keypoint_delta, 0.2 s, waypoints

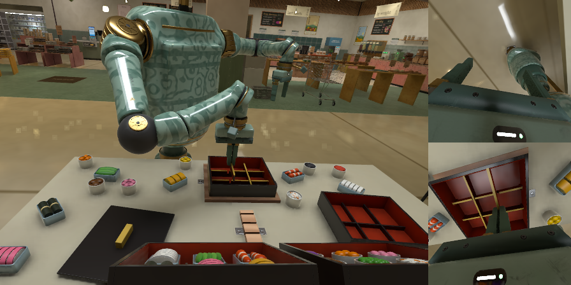R 78 360 643, 1 100 1, -100 1 -6, 3. L 320 238 1072, -1 100 0, -62 0 -78, 110. Base. Camera 447, 3 42 91, 100 -7 0

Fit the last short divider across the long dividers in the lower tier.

R499507500496501499505501500 L500500500 B500500500
